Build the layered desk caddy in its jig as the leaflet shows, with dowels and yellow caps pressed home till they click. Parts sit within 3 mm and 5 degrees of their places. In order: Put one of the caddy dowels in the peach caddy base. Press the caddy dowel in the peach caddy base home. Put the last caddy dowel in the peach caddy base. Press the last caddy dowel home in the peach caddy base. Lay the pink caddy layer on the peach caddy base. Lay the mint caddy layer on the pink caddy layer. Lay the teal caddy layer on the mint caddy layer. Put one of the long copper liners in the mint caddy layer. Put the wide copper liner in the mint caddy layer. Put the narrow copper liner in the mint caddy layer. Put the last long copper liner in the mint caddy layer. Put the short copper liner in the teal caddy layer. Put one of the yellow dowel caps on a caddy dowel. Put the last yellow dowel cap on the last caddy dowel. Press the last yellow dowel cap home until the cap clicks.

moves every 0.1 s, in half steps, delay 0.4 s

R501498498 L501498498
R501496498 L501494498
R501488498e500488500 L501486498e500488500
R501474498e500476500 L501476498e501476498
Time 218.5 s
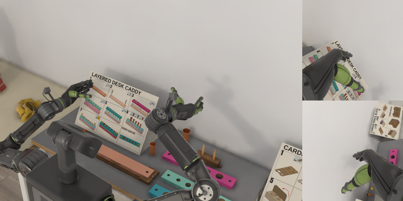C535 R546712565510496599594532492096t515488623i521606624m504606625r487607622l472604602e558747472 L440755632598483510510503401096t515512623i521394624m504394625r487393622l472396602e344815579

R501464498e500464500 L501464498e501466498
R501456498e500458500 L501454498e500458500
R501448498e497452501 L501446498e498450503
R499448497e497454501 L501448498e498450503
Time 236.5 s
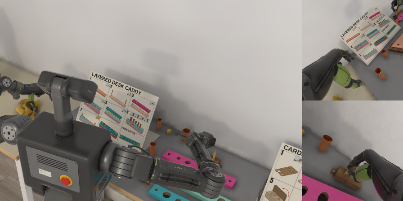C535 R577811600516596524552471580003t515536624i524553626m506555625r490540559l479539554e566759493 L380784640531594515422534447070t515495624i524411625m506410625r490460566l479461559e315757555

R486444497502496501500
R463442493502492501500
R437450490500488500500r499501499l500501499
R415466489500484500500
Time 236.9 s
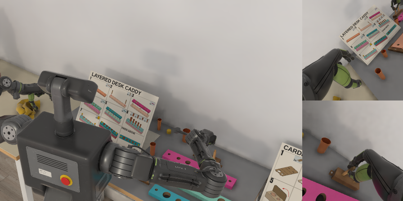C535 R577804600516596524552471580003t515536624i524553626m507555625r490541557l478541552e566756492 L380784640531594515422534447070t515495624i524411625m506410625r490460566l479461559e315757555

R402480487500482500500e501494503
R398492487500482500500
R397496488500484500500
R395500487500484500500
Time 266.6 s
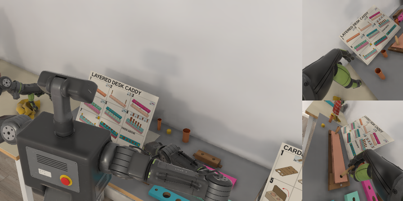C535 R511803567488596524456473586001t516538624i524558626m506551624r490543556l478542551e566744472 L380784640531594515422534447070t515495624i524411625m506410625r490460566l479461559e315757555

R504504505496500503500
R502502501
hold
hold
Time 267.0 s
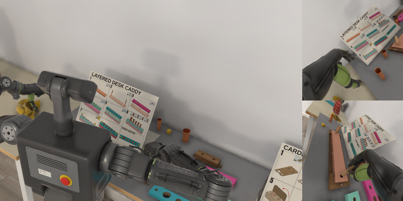C535 R512804567487597521457476587001t516538624i524558626m506551624r490543556l478542551e566746473 L380784640531594515422534447070t515495624i524411625m506410625r490460566l479461559e315757555

hold
hold
hold
R503500499
hold
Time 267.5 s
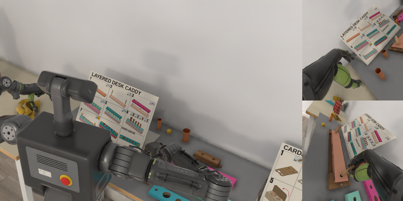C535 R512804568486597520457476587001t516538624i524558626m506551624r490543556l478542551e566746474 L380784640531594515422534447070t515495624i524411625m506410625r490460566l479461559e315757555

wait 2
R499500497
R499502497
R499506497
R499506497
R499506497
R501506498
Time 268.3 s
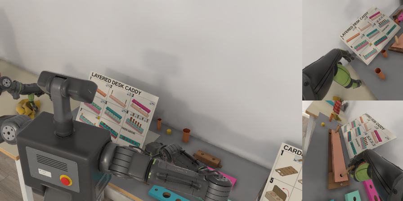C535 R512805568486597520457476587001t516538624i524558626m506551624r490543556l478542551e566746474 L380784640531594515422534447070t515495624i524411625m506410625r490460566l479461559e315757555

R501506498
R501506498
R501508498
R501510498e502498505
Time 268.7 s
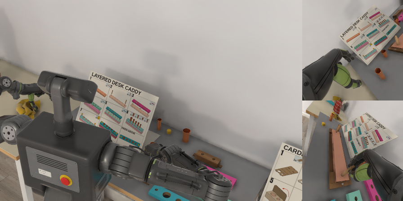C535 R512806567486597520457476587001t516538624i524558626m506551624r490543556l478542551e566747474 L380784640531594515422534447070t515495624i524411625m506410625r490460566l479461559e315757555

hold
hold
R502504497
hold
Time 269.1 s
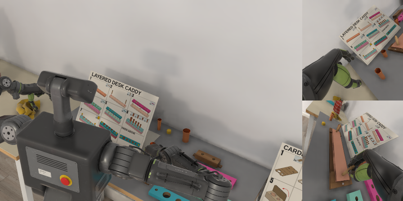C535 R512807568486597521457475587001t516539624i524559626m506551624r490543556l478542551e566747474 L380784640531594515422534447070t515495624i524411625m506410625r490460566l479461559e315757555

hold
R501502498t501503499i499496498
Rt500499500i500499500
R501500498t500498500i500502500m500502500
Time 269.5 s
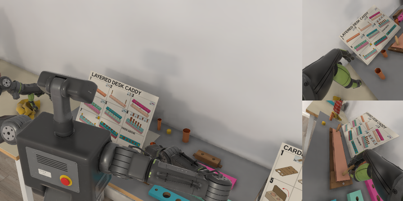C535 R512808568486597521457475587001t516539624i524559626m506551624r490543556l478542551e566747474 L380784640531594515422534447070t515495624i524411625m506410625r490460566l479461559e315757555

R501498498t500496500i500504500m500505500
Rt500489500i500510499m500516500r500499502l500499501
R499496497t500489500i499510499m500518500r500500504l501498505
R499488497i499505500m500512501r500499505l500499503
R501476498t500496501m500503501r500499503l501498503
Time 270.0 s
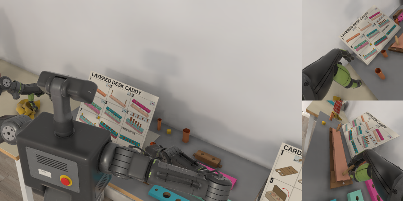C535 R512808568486597520457476587008t516536624i524562626m506555624r490543556l478542551e566747474 L380784640531594515422534447070t515495624i524411625m506410625r490460566l479461559e315757555

R502464497i500498500r500497504l501498503
R505460496498500499500
R509472491492500493500r500499503l500500502
R513488489490500490500r500500502l500500501
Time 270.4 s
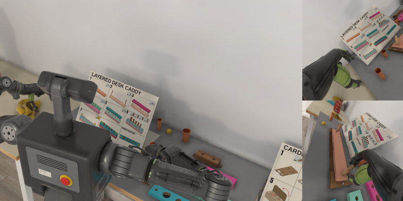C535 R512805567486597520457476587029t515525624i523569626m506569625r490541561l478539555e566745474 L380784640531594515422534447070t515495624i524411625m506410625r490460566l479461559e315757555

R513498489490500490500l500500501
R510500490492500493500r500501502l500500501
hold
R502500497498500499500r500500501l500501501
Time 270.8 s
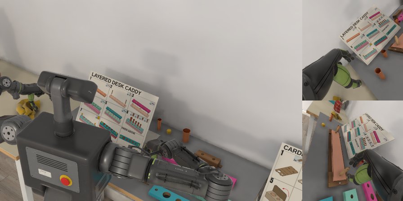C535 R514800565491599515456483588028t515525625i524568625m506568625r490540565l479538558e567743473 L380784640531594515422534447070t515495624i524411625m506410625r490460566l479461559e315757555

hold
hold
hold
R500502500
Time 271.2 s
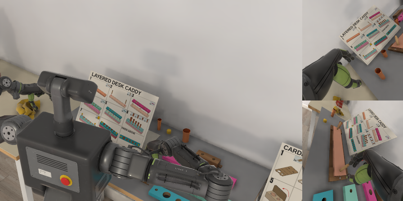C535 R515800564494599512456487589028t515525625i524568625m506568625r490540566l478539560e567743473 L380784640531594515422534447070t515495624i524411625m506410625r490460566l479461559e315757555

R500506500
R501510498
R502512497
R505514496
R506518497
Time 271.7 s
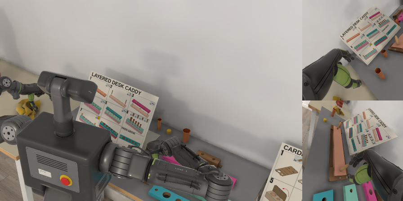C535 R515801565493599512456486589028t515525625i524568625m506568625r490540566l478539560e567743473 L380784640531594515422534447070t515495624i524411625m506410625r490460566l479461559e315757555

R506520497
R506522494
R506526494
R507524495i500497501
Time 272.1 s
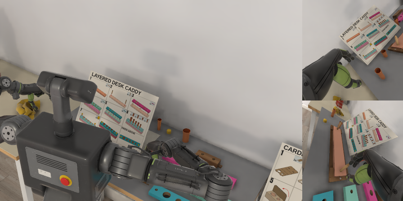C535 R515801565493599513456485588029t515525625i524569625m506568625r490540566l478539560e567743473 L380784640532594515422534447070t515495624i524411625m506410625r490460566l479461559e315757555

R507526495
R508530493495502497500
R508534493i499495500
R508534493
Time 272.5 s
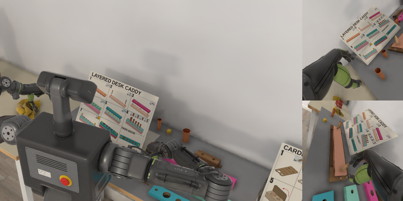C535 R515803565492599514456484588029t515525625i524570625m506568625r490540566l478539560e566743473 L380784640532594515422535447070t515495624i524411625m506410625r490460566l479461559e315757555

R509538491
R509542491i500496500
R510544490
R504500500500500500500
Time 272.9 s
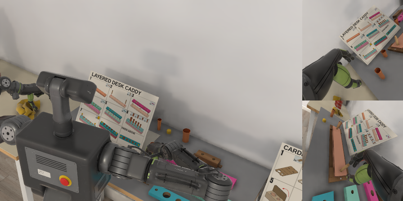C535 R515803565492598516456482588029t515525625i524569625m506568625r490540566l478539560e566743473 L380784640532594515422535447070t515495624i524411625m506410625r490460566l479461559e315757555

R504500500498500499500
R503504504i500497500
Ri500501500
hold
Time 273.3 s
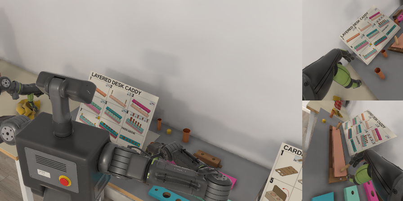C535 R515803565491598518456480588027t515525625i524567625m506568625r490540566l478539560e566743472 L380784640532594515422534447070t515495624i524411625m506410625r490460566l479461559e315757555

Ri500502500
R501498498i500502501
R501490498i500502501
R501486498i500502501
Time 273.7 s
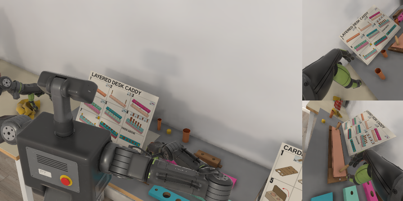C535 R515803566491598517456481588027t515525625i523566625m506568625r490540566l478539560e566743472 L380784640531594515422534447070t515495624i524411625m506410625r490460566l479461559e315757555

Ri500501500
R501496498
hold
hold
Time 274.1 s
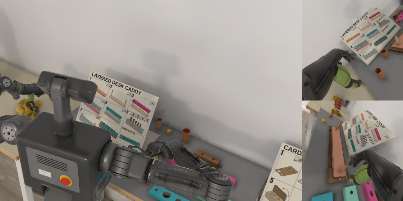C535 R515802566492598516456482588028t515525625i523568626m506568625r490540566l478539560e566743472 L380784640531594515422534447070t515495624i524411625m506410625r490460566l479461559e315757555

R503490499500504500500t500489500i500511500m500511500
R506484501498508499500t500477499i500522499m500521500
R517486503497518494500t500473500i500527500m500527500
R528492507496526491500
R550500514496534491500
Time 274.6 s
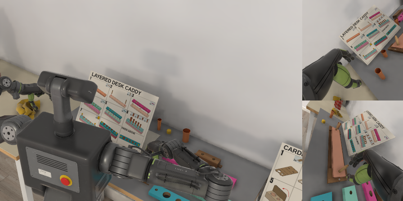C535 R516801566492598516457482588033t515523625i524571626m506571625r490540566l478539560e566742472 L380784640531594515422534447070t515495624i524411625m506410625r490460566l479461559e315757555

R573506520496540491500i500501499
R588510523495540488500
R592512524495538488500
R589512524495540488500
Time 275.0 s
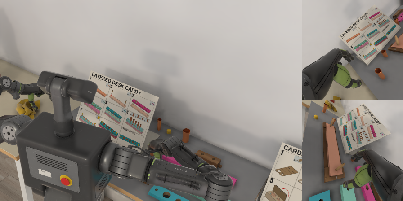C535 R520799567499599514470486594085t515497625i524598626m506596626r490540566l478539560e566742472 L380784640531594515422534447070t515495624i524411625m506410625r490460566l479461559e315757555

R585514524493542487500
R587514525493542487500
R589516524495540488500
R583518523495538488500
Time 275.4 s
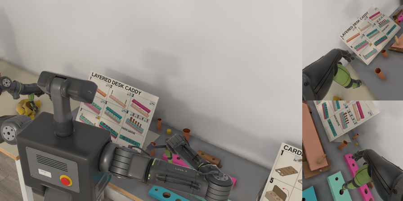C535 R542802573511599508503491600087t515496625i524598625m506597625r490540566l478539560e567745475 L380784640531594515422534447070t515495624i524411625m506410625r490460566l479461559e315757555

R573520520495538488500
R551520515495536488500
R530518508497528489500
R514516503497516494500e498512524
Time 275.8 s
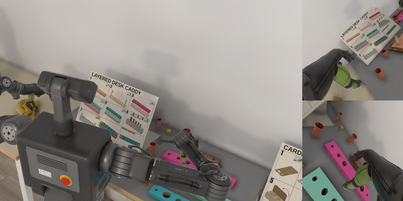C535 R560805577519598500529494596087t515496625i524598625m506597625r490540566l478539560e567751482 L380784640531594515422534447070t515495624i524411625m506410625r490460566l479461559e315757555

R507518499499508497500
R503510499
hold
hold
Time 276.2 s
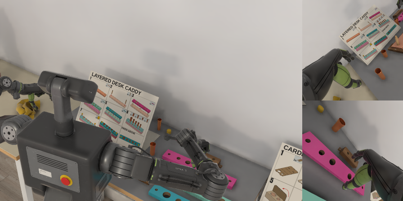C535 R570810580525596491551495586087t515496625i524598625m506597625r490540566l478539560e566756490 L380784641531594515422534447070t515495624i524411625m506410625r490460566l479461559e315757555

hold
hold
hold
hold
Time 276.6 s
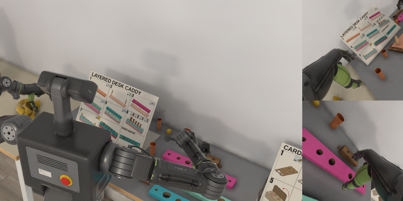C535 R570812580526596491552494585087t515496625i524598625m506598625r490540566l478539560e566757490 L380784640531594515422534447070t515495624i524411625m506410625r490460566l479461559e315757555

hold
R498506499t500503500i500494501m500495500
R498518499
R500528500498500499500t500503499i500495500m500495500
R500532500t500503500i500497500m500495500
R499534497t500503500i500497500m500495500
R499532497t500505500i500496500m500495500
R499524497m500495500
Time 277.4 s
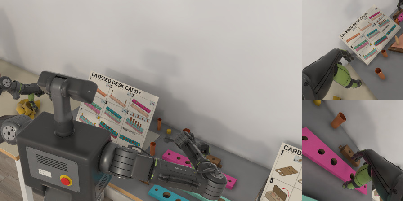C535 R570815581526596490552495585078t515499625i524592626m506593625r490540566l478539560e566758491 L380784640531594515422534447070t515495624i524411625m506410625r490460566l479461559e315757555

R499516497t500504500i500497500m500495500
R501508498t499504500i500496500m500495500
Rt499504500i500496500m500495500
Rt500504500i500496500m500499500
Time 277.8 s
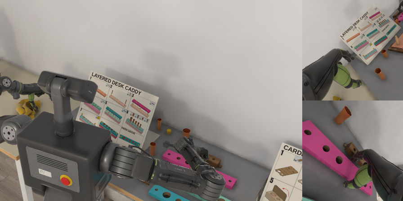C535 R570823581526596490552495585067t516505625i524587626m506586625r490540566l478539560e565761492 L380784640531594515422534447070t515495624i524411625m506410625r490460566l479461559e315757555

Rt500504500i500496500
Rt500504500i500495500
Rt500504500
Rt500504500i500501500
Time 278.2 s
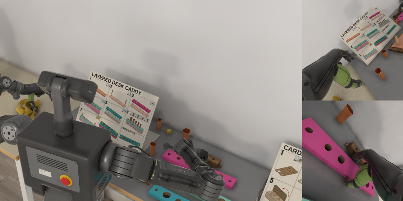C535 R570824581526596490552495585059t515509625i523583626m506582626r490540566l478539560e565762492 L380784640531594515422534447070t515495624i524411625m506410625r490460566l479461559e315757555

Rt500505499i500497499m500497499r500500499
Rt501516498i499491499m500491498r500500497l501500498
Rt502526495i499485498m500487497
Rt502528495i499485498m500487497r500500497l501500497
Rt502530494i499483498m500485497r500500497
R501494498r500500497l501500498
R499486497r500500497l500500498
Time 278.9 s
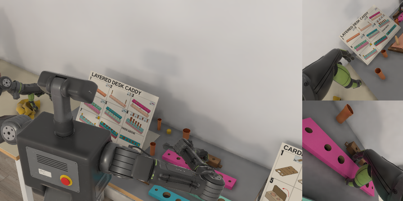C535 R570824581526596490552495585052t515513624i524580625m506580625r490540564l479539558e565762492 L380784640531594515422534447070t515495624i524411625m506410625r490460566l479461559e315757555

R499472497r500500497l500500498
R498456499
R497442498i498485497m499487497r500501497l500501498
R492430493
R486420488
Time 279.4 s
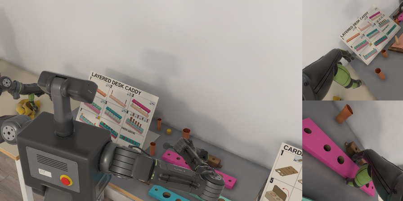C535 R570821580526596490552495585051t515513624i524579626m506579625r490540560l479539555e565761491 L380784640531594515422534447070t515495624i524411625m506410625r490460566l479461559e315757555

R474420481500496500500r500501499l500501498
R463424475500488500500
R463444472500472500500
R466464474500458500500r499501499
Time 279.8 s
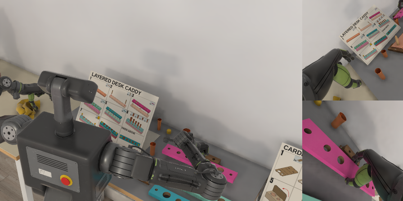C535 R569809580527596490552494585051t515513625i523579625m506579625r490540557l478540553e567756490 L380784640531594515422534447070t515495624i524411625m506410625r490460566l479461559e315757555

R464478473499452502500
R462484470499450502500
R458488468500450500500
R454492468502450501500
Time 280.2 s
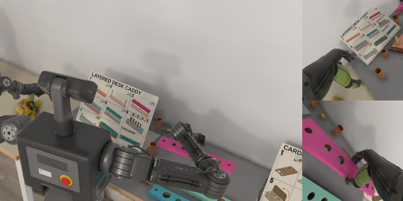C535 R561795575528596496534494594051t515513625i523579625m506579625r490541556l478541551e568748482 L380784640531594515422534447070t515495624i524411625m506410625r490460566l479461559e315757555

R451496464501450503500
R448498462499450502500
R447498464500450500500
R448500466500450500500
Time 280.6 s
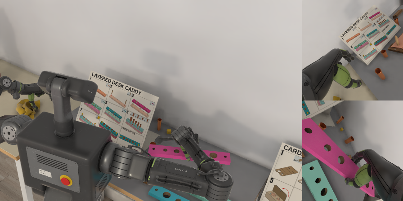C535 R552792569528596506497494600051t515513625i523579625m506579625r490542556l478541551e566739470 L380784640531594515422534447070t515495624i524411625m506410625r490460566l479461559e315757555

R448500471499450502500
R447498475501450503500
R449498481501450503500
R449498485499450502500
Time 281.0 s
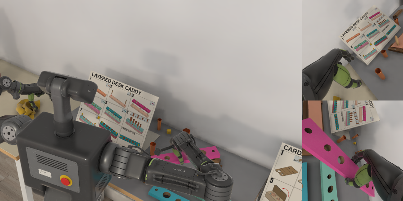C535 R541792562525596515465495593051t515513625i523579625m506579625r490542556l478541551e563732462 L380784640531594515422534447070t515495624i524411625m506410625r490460566l479461559e315757555

R448498491500450500500
R448500494500450500500
R450498500499450502500
R451498502499450502500
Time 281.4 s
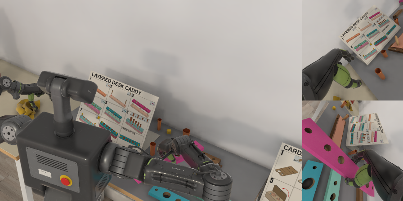C535 R528792557516596524429494571051t515513625i523579625m506579625r490542556l478541551e563730461 L380784640531594515422534447070t515495624i524411625m506410625r490460566l479461559e315757555

R450498507500450500500
R450498511500450500500e512550569
R451498518500450500500e510548581
R451498523500450500500e504554587
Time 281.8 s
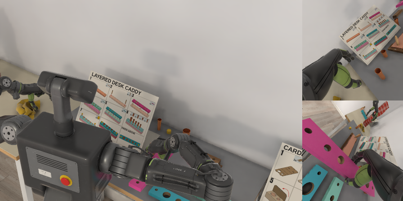C535 R518792557507596528410494544051t515513625i523579625m506579625r490542556l478541551e566738469 L380784640531594515422534447070t515495624i524411625m506410625r490460566l479461559e315757555

R450498525500450500500e496552598
R450498529500452500500
R450498532500452500500
R448496535500452500500
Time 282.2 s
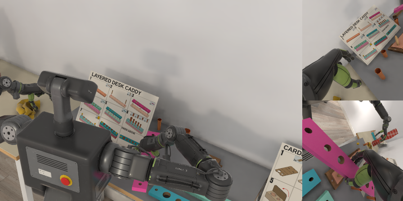C535 R505792561495596528400495502051t515513625i523579625m506579625r490542556l478541551e568750486 L380784640531594515422534447070t515495624i524411625m506410625r490460566l479461559e315757555

R441498545500450500500
R433500550500450500500
R436502545500452500500
R446502536500454500500
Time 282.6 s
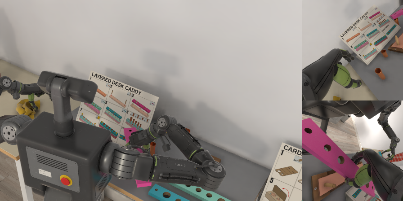C535 R493792569485596524406494465051t515513625i523579625m506579625r490542556l478541551e564759509 L380784640531594515422534447070t515495624i524411625m506410625r490460566l479461559e315757555

R460504526502458501500
R474504518503464499500
R485506510501470498500
R492506507500476500500
